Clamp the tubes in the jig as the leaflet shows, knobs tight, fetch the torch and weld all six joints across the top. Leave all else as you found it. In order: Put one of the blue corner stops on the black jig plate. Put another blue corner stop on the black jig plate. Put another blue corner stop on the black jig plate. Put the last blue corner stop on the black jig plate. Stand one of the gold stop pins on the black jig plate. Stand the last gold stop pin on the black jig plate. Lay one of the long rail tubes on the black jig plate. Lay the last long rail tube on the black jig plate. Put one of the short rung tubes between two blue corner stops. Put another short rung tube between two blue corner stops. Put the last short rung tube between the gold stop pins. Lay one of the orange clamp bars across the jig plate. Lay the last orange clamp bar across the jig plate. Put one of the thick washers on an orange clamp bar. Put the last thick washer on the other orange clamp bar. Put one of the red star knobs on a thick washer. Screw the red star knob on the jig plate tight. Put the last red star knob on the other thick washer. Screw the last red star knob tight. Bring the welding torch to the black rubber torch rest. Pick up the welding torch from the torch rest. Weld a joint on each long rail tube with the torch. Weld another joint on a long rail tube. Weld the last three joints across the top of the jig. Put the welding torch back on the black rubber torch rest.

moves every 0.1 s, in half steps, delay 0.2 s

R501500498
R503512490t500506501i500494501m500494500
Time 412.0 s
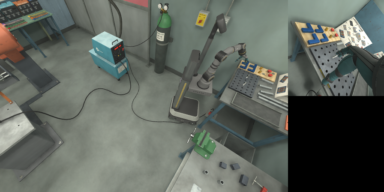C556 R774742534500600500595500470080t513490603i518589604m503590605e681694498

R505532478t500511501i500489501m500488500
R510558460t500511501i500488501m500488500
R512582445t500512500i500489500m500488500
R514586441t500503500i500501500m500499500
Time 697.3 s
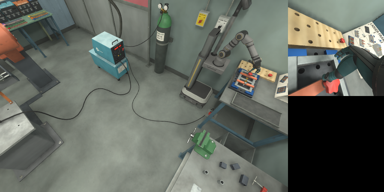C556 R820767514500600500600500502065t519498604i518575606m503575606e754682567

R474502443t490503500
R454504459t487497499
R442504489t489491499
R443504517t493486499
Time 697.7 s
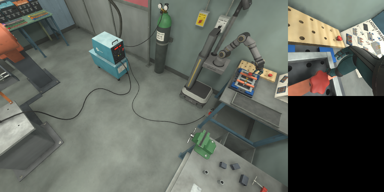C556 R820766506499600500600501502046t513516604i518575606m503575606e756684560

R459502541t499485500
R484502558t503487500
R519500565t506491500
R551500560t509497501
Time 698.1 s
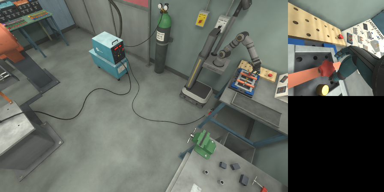C556 R813767508500600500600500503060t501503603i518575606m503575606e754683563

R574500522t512503502
R581500476t509509502
R550502429t505510501
R509500409t500509500
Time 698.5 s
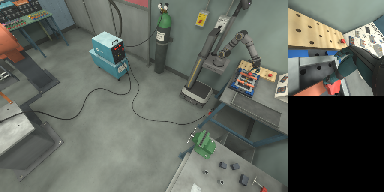C556 R822767515499600500600501502067t516495604i518575606m503575606e755682565

R457500420t498506500
R422500451t496502500
R408500502t497500500
R415500543t498498500
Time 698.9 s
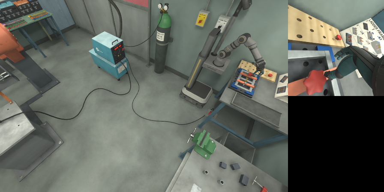C556 R820767503499600500600501503056t515506604i518575606m503575606e757685558

R441500550t498498500
R467500535t499498500
Rt500498500
hold
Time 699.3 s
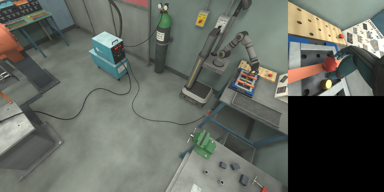C556 R809767509500600500600500503058t512504604i518575606m503575606e752682566

hold
hold
R501498498500512500500t500504500m500497499
R500498500500524500500t500506500i500497499m500495499
R502498501498534499500m500495500
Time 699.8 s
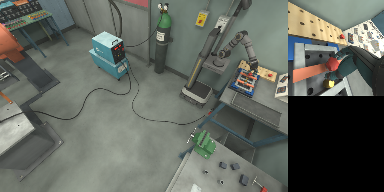C556 R808767509500600500600500502059t513504604i518575606m503575605e752682566

R502498501500538500500t500505500i500497499m500495500
R501500498500540500500t500505500i500494500m500495500
R501500498500540500500t500505500m500495500
R501500498500542500500t500504500i500494500m500495500
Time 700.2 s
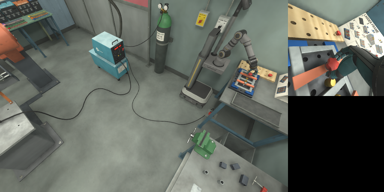C556 R808767509500600500599500483047t513510604i518571605m503568605e751681571

R500500500500540500500t500504500i500495500m500495500
R500500500500528500500t500504500i500495500m500495500
Rt500499500i500495500m500495500
R501500498500506500500i500496500m501500500
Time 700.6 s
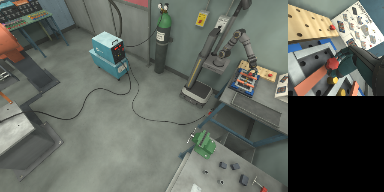C556 R808767509500600500593500463037t512514604i518564605m503563605e750681575

Rt501507499m500498499
Rt502521496i500490498m500495498
Rt503530492i499484496m500491497
Rt503523494i499487497m500493498
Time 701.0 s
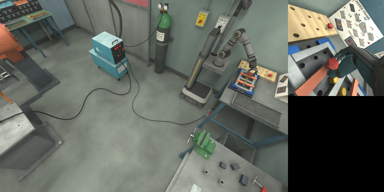C556 R808767509500600500592500460035t512514604i518562605m503562605e749681575

Rt503523494i499486497m500491498
Rt503524494i500485497
Rt504527492i500483495m501490497
Rt504530490i499481495m501490497
Rt504531490m501490497
hold
Rt504532489i499480494m500489497
R500500500500506500500
R502500501498514499500
R502500501500528500500
R502500501500538500500
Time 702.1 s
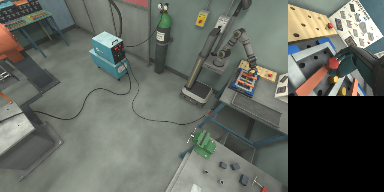C556 R808767509500600500591500459033t512516604i518562605m503561605e749681576

R500500500500546500500
R500500500500550500500
R501500498500552500500
R501500498500552500500
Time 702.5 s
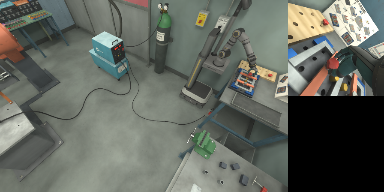C556 R808767509500600500584500445033t510516604i518562605m502561605e749681578

R501498498498552499500
R503498499498552499500t507532489
R503498499500554500500e536506538
R503498499501554498500
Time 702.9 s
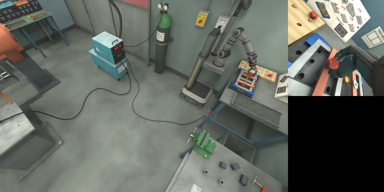C556 R808767509500600500566500425033t510516604i518562605m502561605e750681582

R501498498500554500500
R501498498500554500500
R501498498500554500500
R501498498500554500500t510532489m501488496
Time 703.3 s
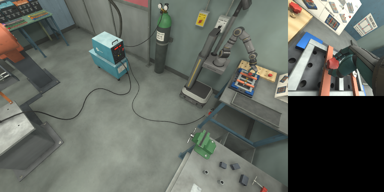C556 R808767509500600500543500409033t509516604i518562605m502562605e755682587

R500498500500554500500
R500498500500554500500
R500500500500546500500
hold
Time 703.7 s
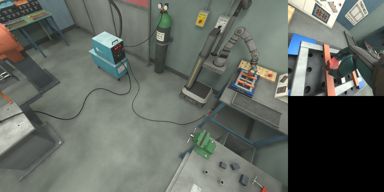C556 R809767509500600500516500401033t509516604i519561605m503562605e763684593

hold
Rt513532489
hold
hold
